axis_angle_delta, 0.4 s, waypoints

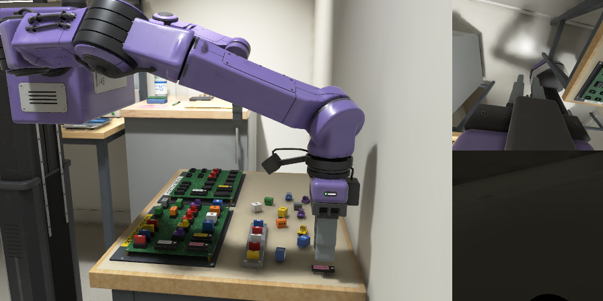R 627 -375 44, 0 0 -100, -1 -100 0, 28. L 403 364 127, 1 0 -100, 0 -100 0, 19. Base. Camera 560 -996 357, -14 96 -24, 99 14 -1

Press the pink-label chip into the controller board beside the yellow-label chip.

right position: 0.0 -0.1 -0.8; rotation: 0.21 -0.97 0.07 0.1
left position: -0.1 0.1 0.1; rotation: 0.97 0.17 0.18 0.3
base: 0.0 0.0 0.0
